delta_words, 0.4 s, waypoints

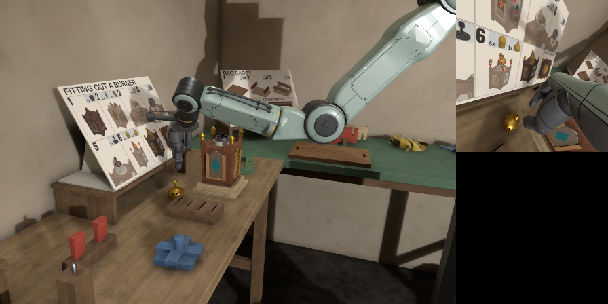R -149 332 965, -2 100 7, -25 -7 97, 13, tips 19 34 149, 20 79 150, 8 52 90, -13 48 80. Base. Camera 455, 1 30 96, 100 -2 0

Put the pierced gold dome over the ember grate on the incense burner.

R left 5 down 69 away 5 cw 8 open 1t500500500i500500500m500500499r500500500 B500500500
